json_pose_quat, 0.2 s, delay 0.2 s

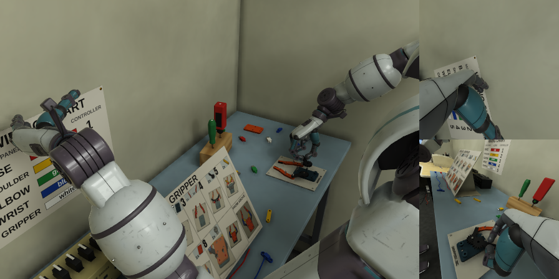R 401 -520 46, -19 26 -95, 76 65 2, 0, tips 24 42 134, 27 69 136, 9 56 79. L 780 247 497, 64 -77 9, -72 -55 43, 119, tips 21 14 152, 30 -130 154, 6 -130 154. Base. Camera 83 677 868, 45 -72 -52, -85 -53 0
{"right": {"position": [0.401, -0.520, 0.046], "rotation": [0.140, -0.413, -0.897, -0.079], "gripper": 0.000, "thumb": [0.024, 0.042, 0.134], "index": [0.027, 0.069, 0.136], "middle": [0.009, 0.056, 0.079]}, "left": {"position": [0.780, 0.247, 0.497], "rotation": [0.452, 0.659, -0.145, 0.583], "gripper": 0.119, "thumb": [0.021, 0.014, 0.152], "index": [0.030, -0.130, 0.154], "middle": [0.006, -0.130, 0.154]}, "base": [0.000, 0.000, 0.000]}

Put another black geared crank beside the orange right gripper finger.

{"right": {"position": [0.399, -0.522, 0.038], "rotation": [0.142, -0.411, -0.897, -0.077], "thumb": [0.024, 0.045, 0.133], "index": [0.027, 0.066, 0.134], "middle": [0.009, 0.055, 0.083]}, "left": {"position": [0.781, 0.247, 0.496], "thumb": [0.021, 0.013, 0.152]}}
